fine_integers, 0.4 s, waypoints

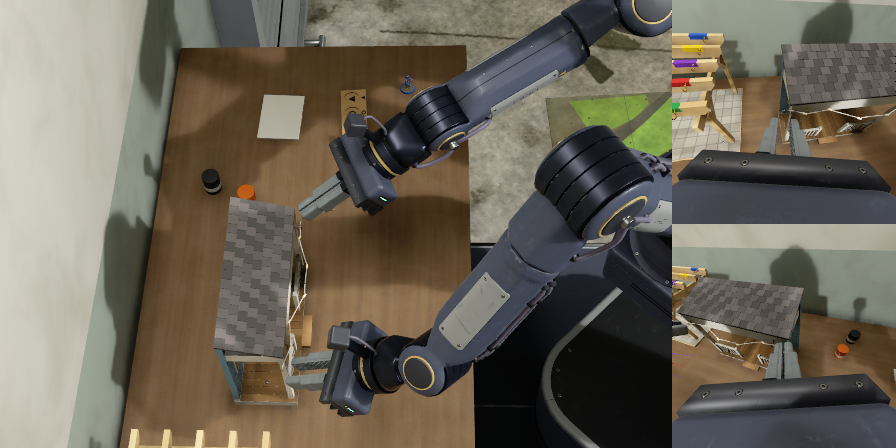R 447 511 162, 34 79 -51, 92 -39 0, 1. L 278 681 138, 68 44 -59, 54 -84 0, 16. Camera -236 966 1451, 42 -31 -85, -67 -74 -7
44682,51063,16161,-19538,-12888,-11066,146,27828,68063,13848,-24902,-7317,-12631,1600

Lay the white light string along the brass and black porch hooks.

44681,51065,16161,-19538,-12888,-11065,0,25932,66637,12347,-24889,-7315,-12641,1600
